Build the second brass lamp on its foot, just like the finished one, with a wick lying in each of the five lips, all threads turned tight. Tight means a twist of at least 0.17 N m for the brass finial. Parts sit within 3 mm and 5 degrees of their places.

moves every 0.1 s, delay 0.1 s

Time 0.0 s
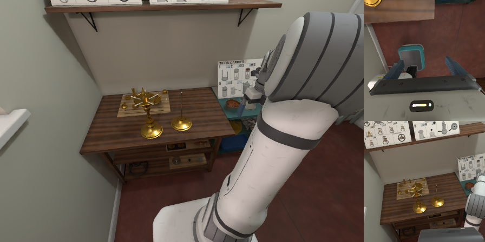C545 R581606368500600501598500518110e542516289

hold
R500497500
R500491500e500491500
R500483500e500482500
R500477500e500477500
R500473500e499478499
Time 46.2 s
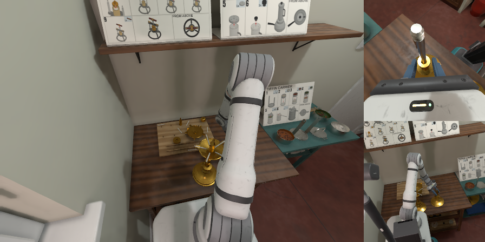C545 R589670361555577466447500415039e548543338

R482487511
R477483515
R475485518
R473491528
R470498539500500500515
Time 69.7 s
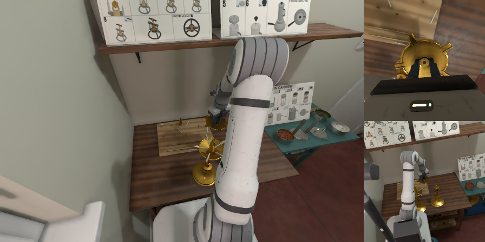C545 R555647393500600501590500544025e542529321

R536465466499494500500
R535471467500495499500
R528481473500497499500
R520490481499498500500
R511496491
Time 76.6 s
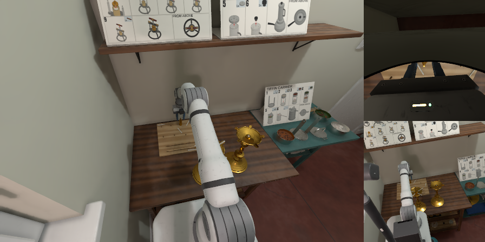C545 R500687443500600500597500523039e515583362

R500523499
R500530498
R500527499
R500517499
R500507500
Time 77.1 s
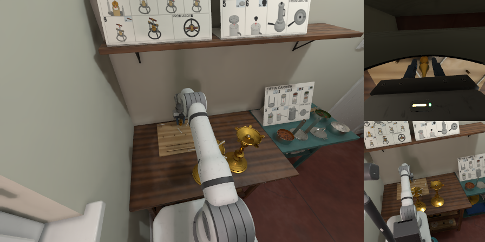C545 R500699442500600500597500523039e515590364

hold
hold
R500499500500500500471
hold
hold
hold
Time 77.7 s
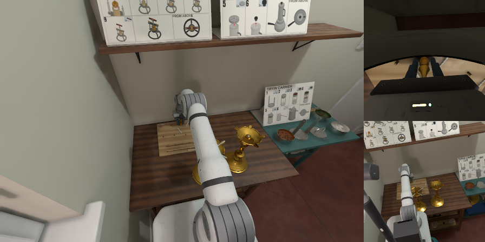C545 R500700442500600500597500523029e515592365

hold
hold
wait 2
R500491499
R501481499
R502471495500494500500
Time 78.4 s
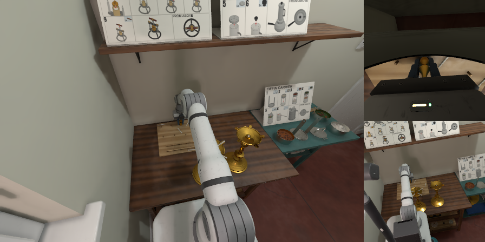C545 R500699442500600500597500523024e515591364

R504466488500487500500
R507457480500480500500
R511450472500474500500
R515447466500470500500
R517448464499468500500
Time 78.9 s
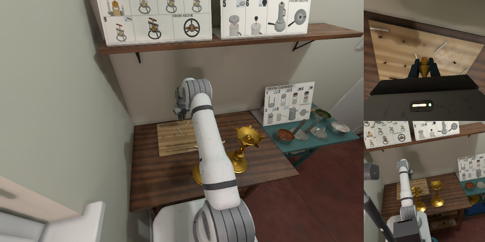C545 R503680434500600501587500549024e517570357

R520450463499467499500
R522451463499466499500
R524453462499465500500
R527455462499465500500
R531458461499465500500
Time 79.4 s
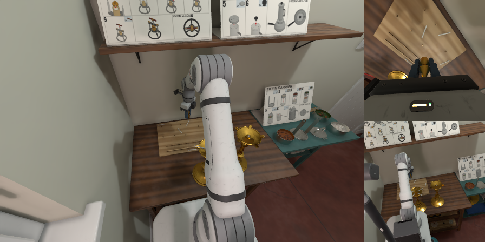C545 R514654415500600501543499590024e524543338

R533460460499465500500
R536464460499467500500
R539467461500469500500
R543472461500471500500
R547477461499474500500
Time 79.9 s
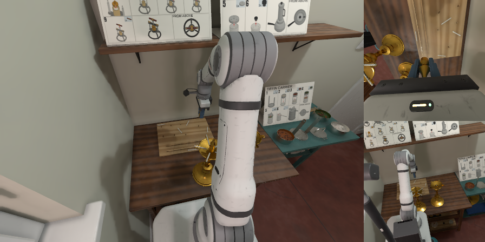C545 R531634394500600501483499599024e532525315

R550483463499480499500
R552489465500486499500
R555496467
R556502469499498500500
R556508473
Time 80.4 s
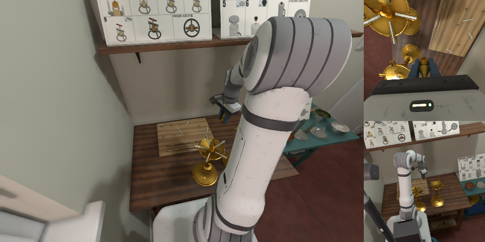C545 R558626375500600501453499588024e540518297

R553512478
R541512484
R527508489
R513504495
R505501498
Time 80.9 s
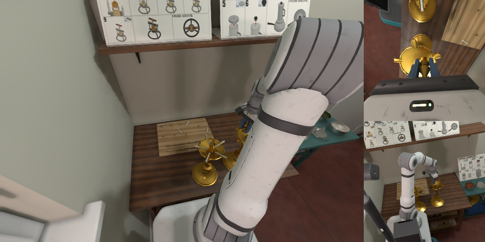C545 R581631364499600500453500588024e546519296

R502500500
hold
hold
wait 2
R504500499
R510500496
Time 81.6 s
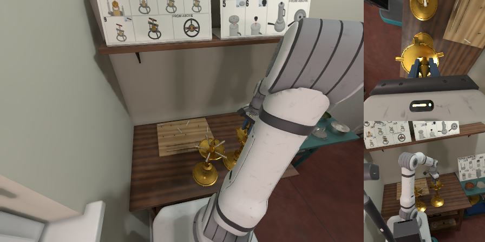C545 R582632364500600500453500588024e547519296

R512502495
R510505496
R505507498
R502507499
R501505499
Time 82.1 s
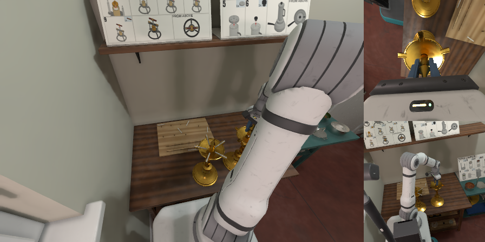C545 R587634362500600500453500588024e549520297

R500505499
R500504500
hold
hold
R501500500500503500500
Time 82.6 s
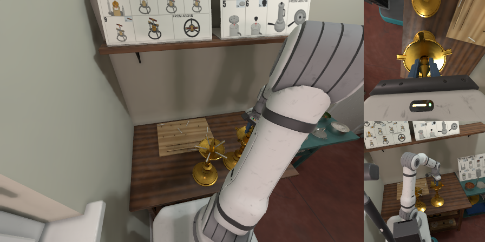C545 R587636362500600500453500588024e550520299

R501500500500519500500
R501500500500537499500
R501500500500546499500
R501500500500547499500
R501500500500547499500
